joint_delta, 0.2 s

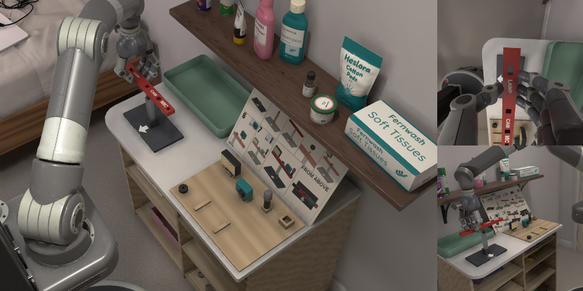R joints -44 49 7 69 -26 74 28, 520 505 202, 0 0 -100, 100 4 0, 24, tips 0 -25 175, 30 22 177, 0 22 178, -30 22 178. Torso joints 715. Camera 8 -733 1371, 36 54 -76, 83 -56 0

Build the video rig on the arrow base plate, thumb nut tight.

R499507499498499500501485t500528488i500485494m500483494r500485494
